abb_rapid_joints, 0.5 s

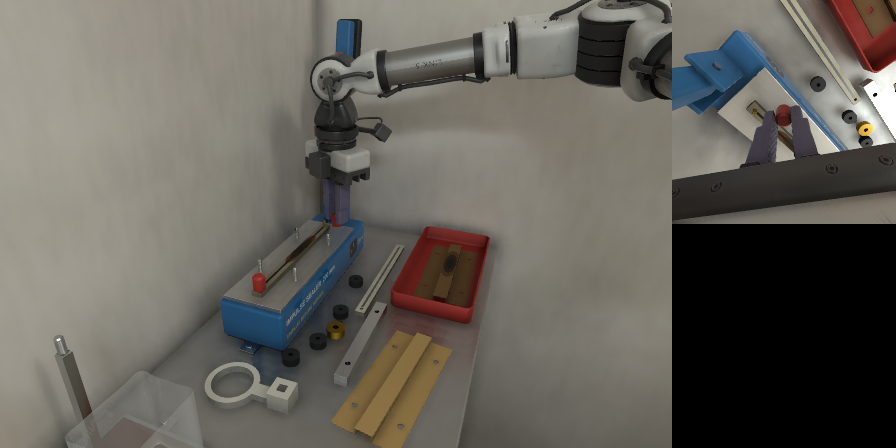R joints 46 102 -104 79 -75 79 126, 835 -88 116, 1 -1 -100, -99 10 -1, 17. Torso joints 687. Base. Camera 345 405 428, 64 -64 -43, -71 -71 0
MoveAbsJ [46.4,102.5,-103.8,79.0,-75.5,79.2,125.6], vmax, fine, tool0;
g_MoveTo 16.7;
Set_torso [687.3];
Set_base [0.0,0.0,0.0];

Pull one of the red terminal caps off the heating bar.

MoveAbsJ [46.2,99.9,-104.7,79.1,-77.5,77.8,126.2], vmax, fine, tool0;
g_MoveTo 8.8;
Set_base [0.1,-0.1,0.0];
